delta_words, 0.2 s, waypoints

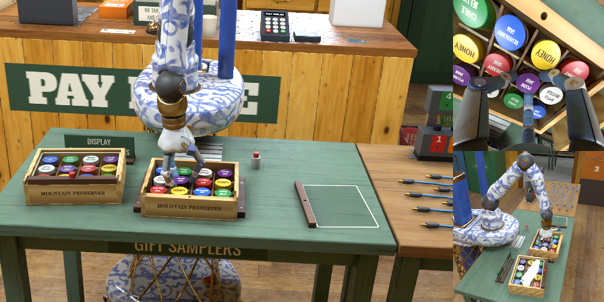R -88 700 1290, 10 99 -1, -99 10 3, 42, tips 0 -30 146, 25 14 146, -25 14 146. Base. Camera 760, 2 43 90, 100 -4 0

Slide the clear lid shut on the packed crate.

R up 7t500501500i500500500m501499500 B500500500
